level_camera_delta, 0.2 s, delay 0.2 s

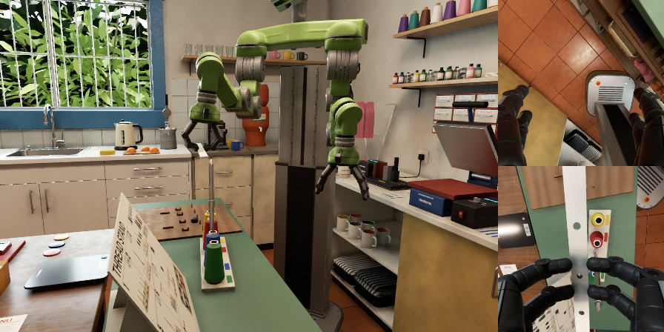R -148 146 1028, -12 99 -2, 97 12 19, 15, tips 18 -17 130, 18 14 130, -18 15 130, -18 -16 130. L 301 277 1039, 0 100 0, -88 0 48, 126, tips 18 74 147, 18 -74 147, -18 -74 147, -18 74 147. Base. Camera 484, 0 18 98, 100 -1 0

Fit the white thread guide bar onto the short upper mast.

R558470437499492502485t500503498i500495498m500494497r500509495 L500500500 B500500500
